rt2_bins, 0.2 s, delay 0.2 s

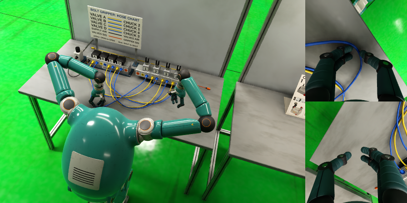R 377 -344 161, -2 1 -100, 71 70 0, 22, tips 0 -20 146, 12 20 147, -12 19 147. L 304 182 19, -12 11 -99, -70 69 17, 16, tips 0 17 146, 12 -16 147, -12 -16 146. Base. Camera -711 -412 1293, 67 14 -73, 29 -95 8

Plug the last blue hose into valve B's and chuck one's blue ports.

0 128 128 128 128 128 128 210 128 128 128 128 128 128 128 128 128 128 130 129 127 125 129 223 128 128 128 128 128 128 128 128 128 128 128 128
